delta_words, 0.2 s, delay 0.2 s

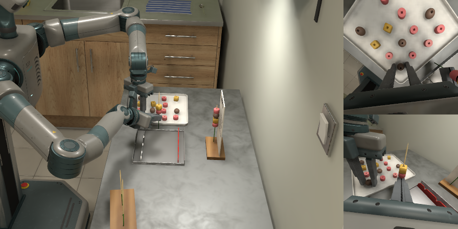R -29 944 1545, 56 44 70, 78 -1 -62, 2. L -116 987 1630, 0 100 0, 79 0 -62, 34. Base. Camera 1005, 2 51 86, 100 -3 0

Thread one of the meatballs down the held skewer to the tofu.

R right 1 down 2 tipaway 0 close 2 L right 0 close 13 B500500500
